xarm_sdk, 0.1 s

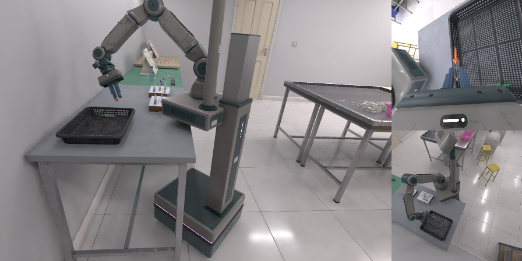R 321 376 144, -60 9 -79, 68 59 -45, 13. Base. Camera -587 969 465, 52 -74 -43, -80 -60 8
arm.set_servo_cartesian([320.6, 376.0, 143.5, -150.6, -24.7, 117.7])
arm.set_gripper_position(97)
base.move(0.0, 0.0, 0.0)

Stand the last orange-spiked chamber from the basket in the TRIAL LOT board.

arm.set_servo_cartesian([328.8, 331.2, 152.5, -143.2, -18.1, 100.2])
arm.set_gripper_position(68)
base.move(0.0, 0.1, 0.0)
